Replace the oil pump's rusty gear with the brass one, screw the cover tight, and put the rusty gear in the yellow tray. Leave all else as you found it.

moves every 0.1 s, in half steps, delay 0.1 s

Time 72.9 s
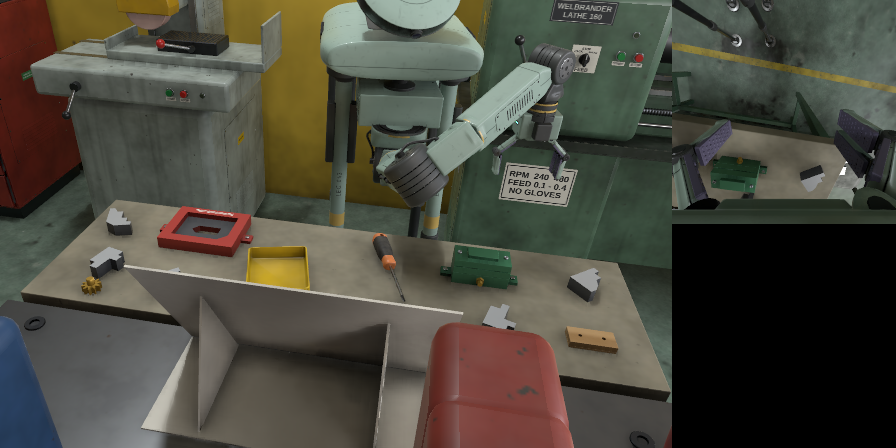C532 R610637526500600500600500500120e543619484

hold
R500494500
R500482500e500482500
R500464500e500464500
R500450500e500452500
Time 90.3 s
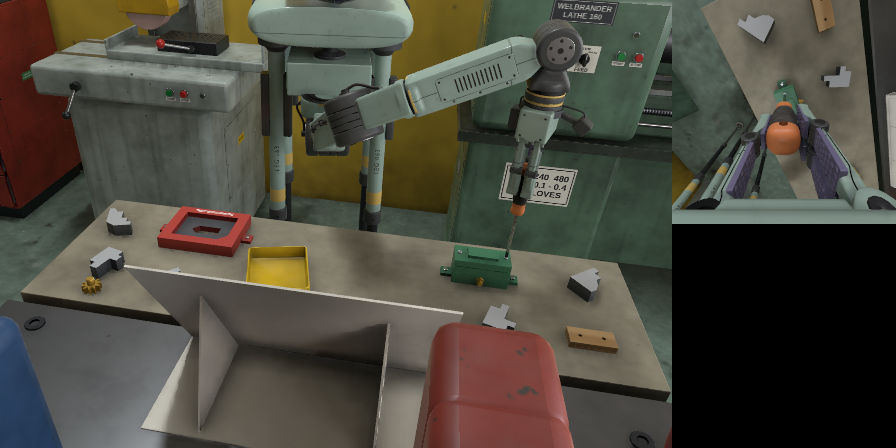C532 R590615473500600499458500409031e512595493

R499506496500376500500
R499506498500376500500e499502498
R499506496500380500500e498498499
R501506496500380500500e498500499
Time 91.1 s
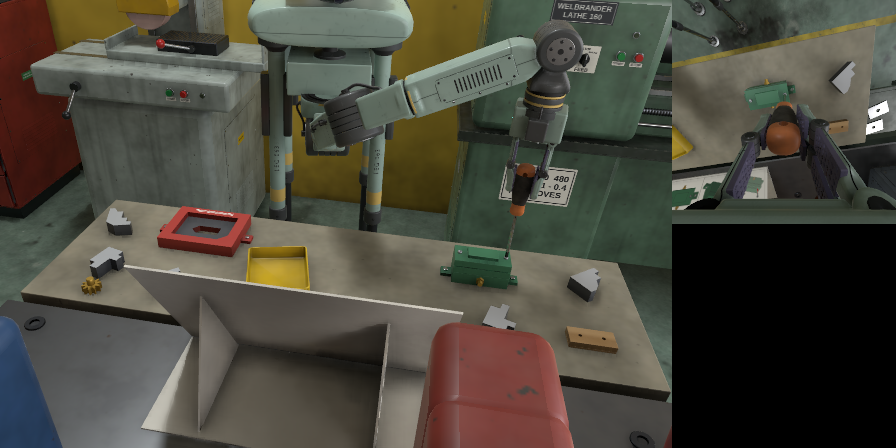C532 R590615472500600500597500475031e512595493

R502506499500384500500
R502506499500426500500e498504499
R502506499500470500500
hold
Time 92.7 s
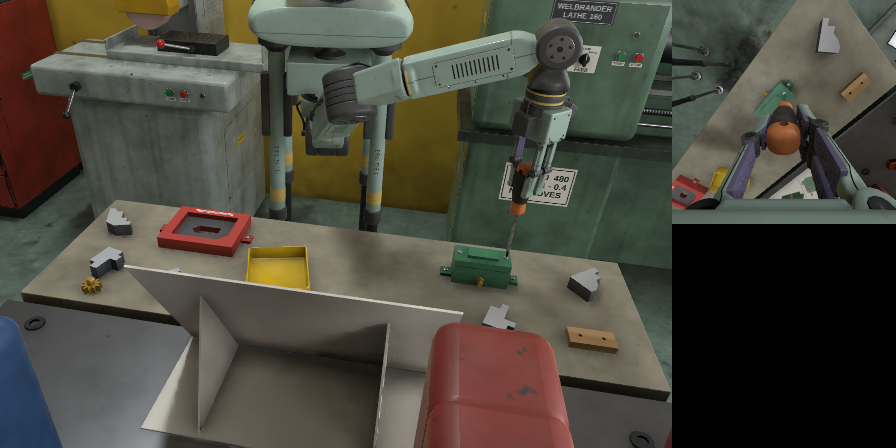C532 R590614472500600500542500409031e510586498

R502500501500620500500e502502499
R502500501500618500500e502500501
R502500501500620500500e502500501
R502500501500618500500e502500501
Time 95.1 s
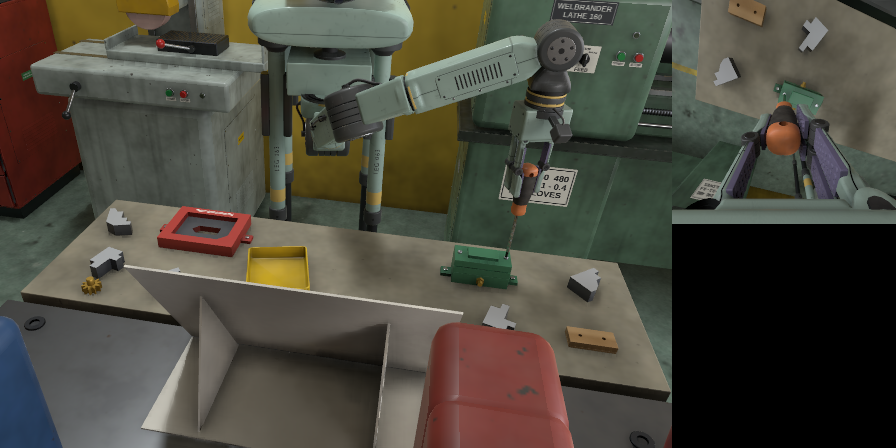C532 R590615473500600500404500473031e512593494

R498506499499378502500e499508496
R498506499499374502500e498500499
R499506498500376500500e496500499
R497506497500378500500e496502499
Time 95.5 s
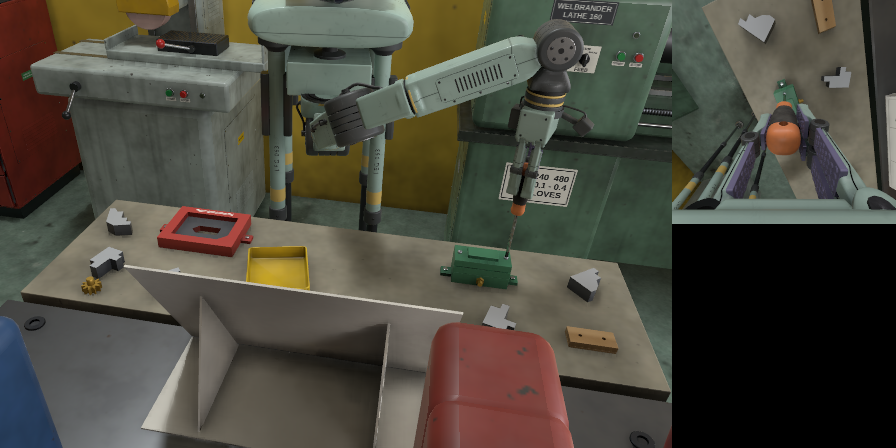C532 R590615473500600500458500409031e512595493

R499506498500376500500e496502499
R499506498499378502500e498502499
R499506498499376502500e498502499
R499506496500376500500e499502498
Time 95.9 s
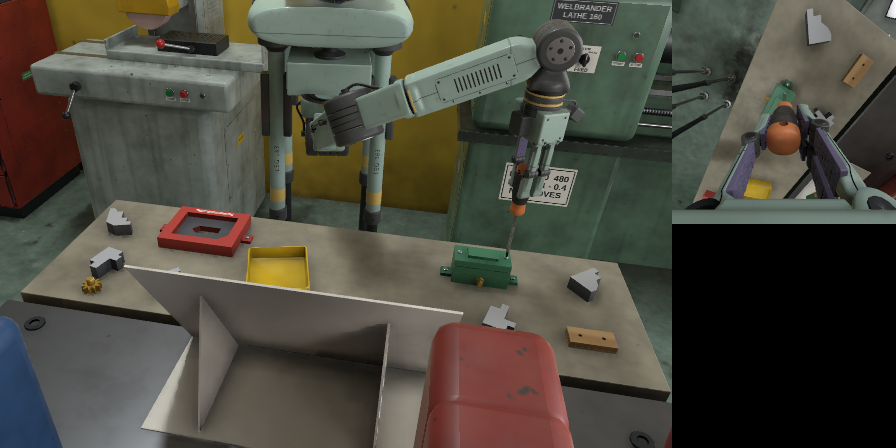C532 R590615473500600500544500410031e512595493

R499506496500378500500e499502498
R501506496500378500500e500502500
R502506499500376500500e500502500
R502506499500376500500e500502500
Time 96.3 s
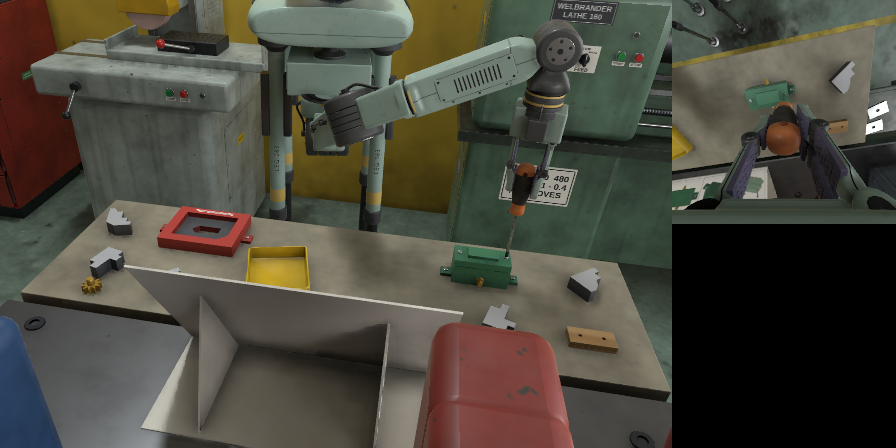C532 R590615472500600500597500475031e512595493

R502506499500386500500
R501506498500426500500e499504498
hold
hold
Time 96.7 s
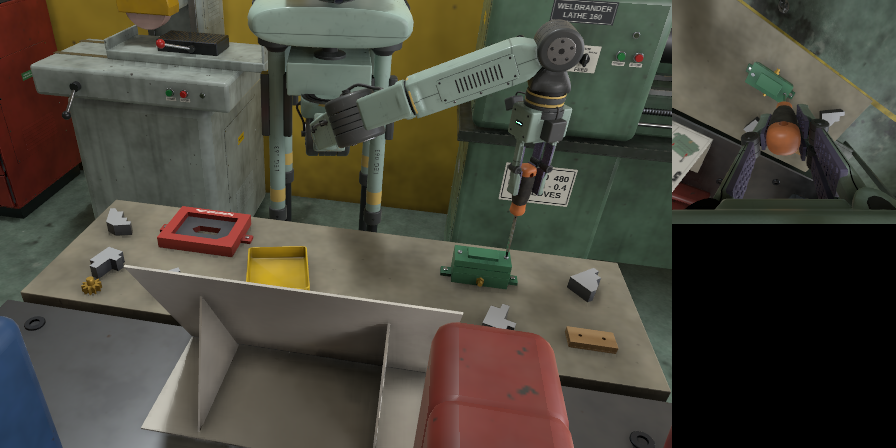C532 R590615472500600500592500539031e513595493

hold
R502498499
R502492501500506500500e502488507
R500492500500546500500e495480511
R498496501498592499500
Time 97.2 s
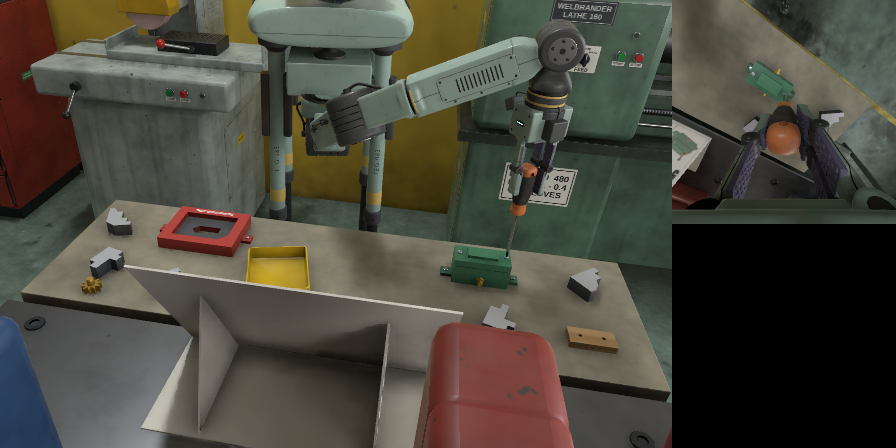C532 R590614472500600500593500538031e513594494

R498502501500616500500
R499502502500622500500
R499500502500620500500
R499498502500622500500
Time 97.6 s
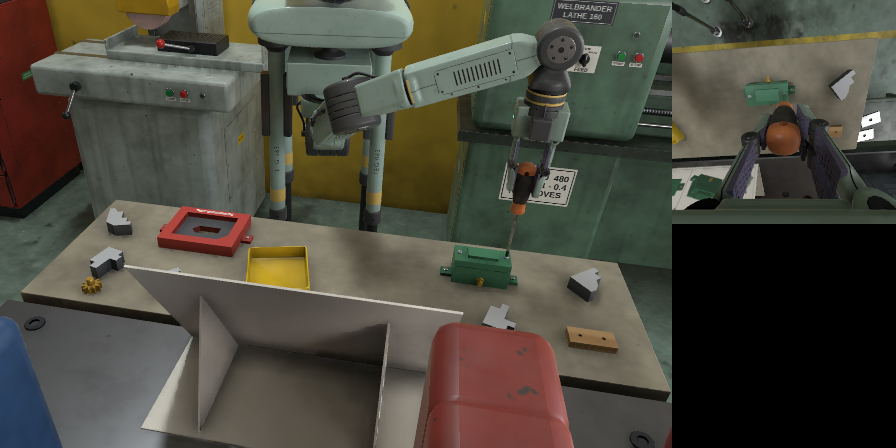C532 R590614472500600500597500476031e511590496

R498498501500622500500
R500500500500620500500e496490507
R501500502500620500500e498500501
R502500501500622500500e501504498
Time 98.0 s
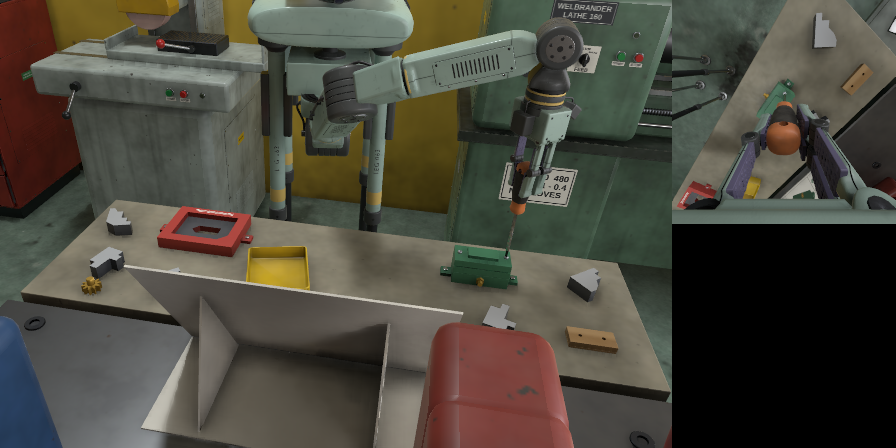C532 R590614472500600500534500406031e510586498

R502500501500622500500e500502500
R502500501500620500500e500500500
R502500501500622500500e500500500
R502498501500620500500e502500501
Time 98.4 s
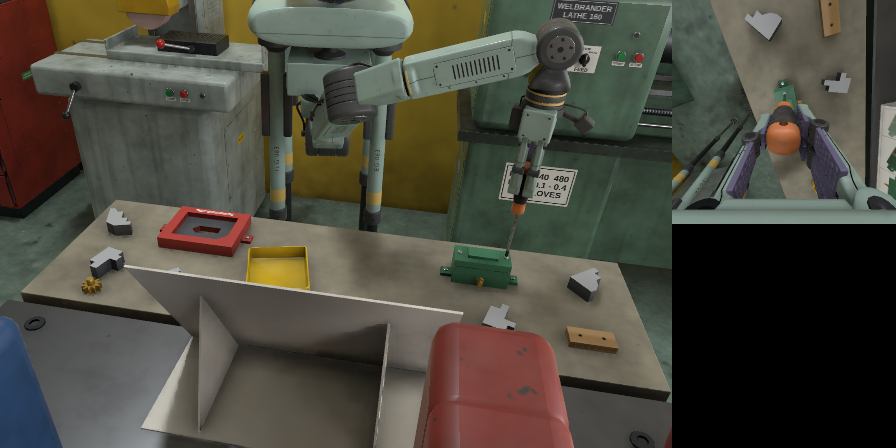C532 R590614472500600500448500414031e510586498

R500500500500620500500e502500501
R500500500499620502500e502500501
R500500500499618502500e502500499
R502500499500622500500e502500501
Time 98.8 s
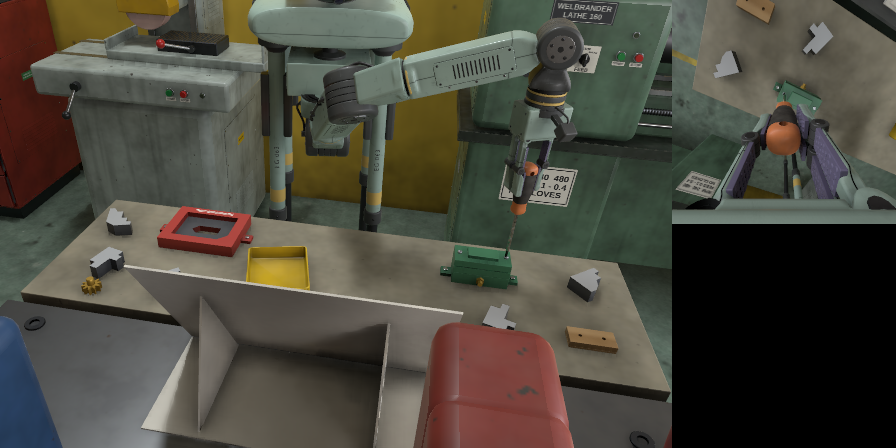C532 R590614472500600500401500484031e510586498

R501500498500620500500e502500501
R501498498500620500500e502502501
R500498500500618500500e502500501
R500502500500614500500e500500500
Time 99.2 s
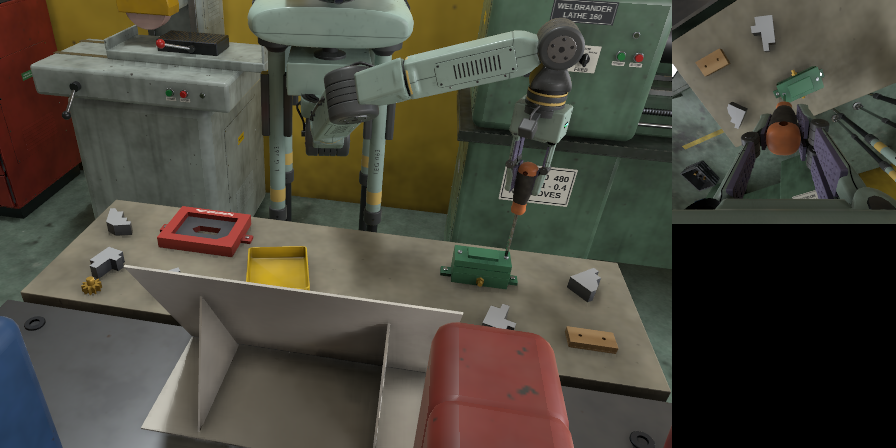C532 R590614472500600500425500566031e511586498

R501506498500574500500
R501510498500522500500
R500508500502456501500
R499506502500406500500
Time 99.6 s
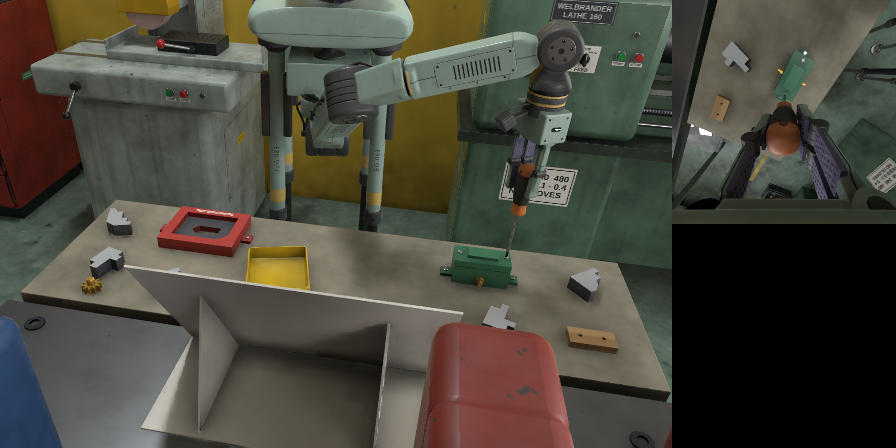C532 R590615472500600500468500595031e510586498

R499506502502382501500
R499506502502378501500
R499506502502376501500
R498506501500378500500
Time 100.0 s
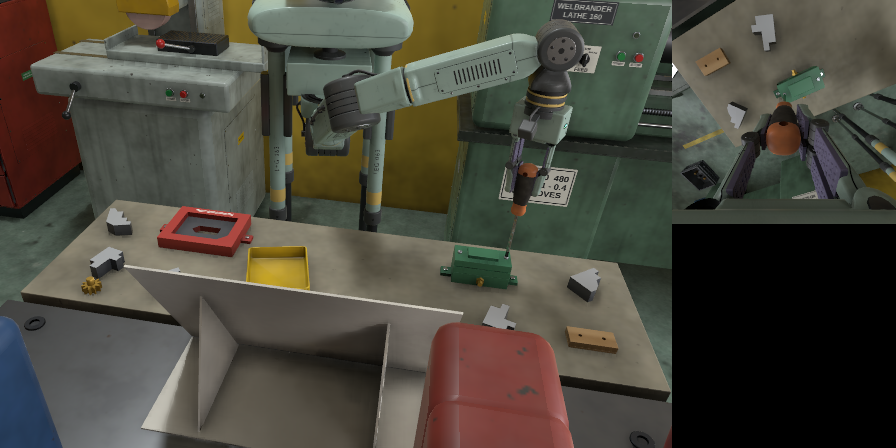C532 R590615472500600500412500548031e511590496

R498506499500376500500
R498506499501378502500
R498506499501376502500
R498506499500376500500e497508495
